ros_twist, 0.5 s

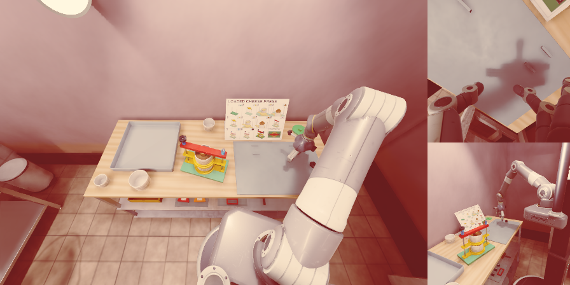R 636 -122 130, -3 -4 -100, 84 -54 -1, 61, tips 0 -44 175, 30 125 157, 0 41 178, -30 125 157. Base. Head 19 55. Camera 8 180 982, 54 19 -82, 33 -94 0

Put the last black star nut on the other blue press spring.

twist: {linear: {x: 0.061, y: -0.213, z: -0.074}, angular: {x: 0.07, y: -0.02, z: 0.50}}
gripper: {position: 0.062}
thumb: {thumb_x: 0.000, thumb_y: 0.000, thumb_z: 0.000}
index: {index_x: 0.000, index_y: 0.000, index_z: 0.000}
middle: {middle_x: 0.000, middle_y: 0.000, middle_z: 0.000}
ring: {ring_x: 0.000, ring_y: 0.000, ring_z: 0.000}
cmd_vel: {linear: {x: 0.000, y: 0.000}, angular: {z: 0.000}}
head: {pan: 0.00, tilt: 0.00}
